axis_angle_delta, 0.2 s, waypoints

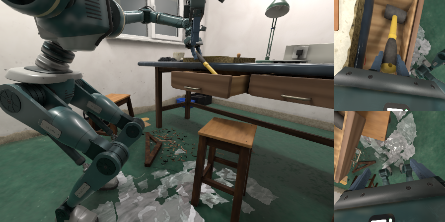R 480 6 843, 0 0 -100, 0 -100 0, 110. L 528 352 788, 32 -30 -90, -72 -70 -2, 34. Camera 439 -648 768, -9 95 -31, 100 10 1

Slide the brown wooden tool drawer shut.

right position: 0.1 0.0 0.0; rotation: 0.04 1.00 -0.02 0.1
left position: -0.6 0.8 -2.6; rotation: 0.93 0.35 0.14 3.8; gripper: 0.0
